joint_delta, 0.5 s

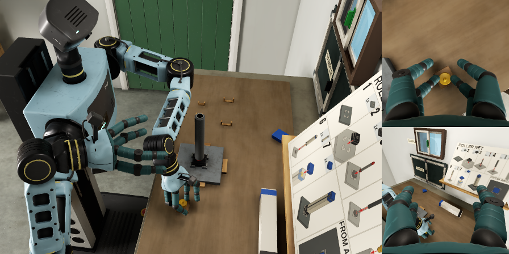R joints 26 60 50 135 -79 88 -81, 352 -299 445, 85 49 -19, 51 -85 12, 112, tips 19 -66 131, 19 66 131, -19 66 131, -19 -66 131. L joints 87 -10 -94 88 -117 78 -19, 405 -190 55, 37 -21 -91, -50 -87 0, 43, tips 18 30 131, 19 -30 131, -19 -19 131, -19 18 131. Torso joints 628. Base. Camera 508 -774 993, -10 69 -71, 99 14 -1

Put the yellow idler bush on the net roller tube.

R500501500500500500501500 L582521601515587579457501t500499500i500499500m500508498r500492498 B500500500
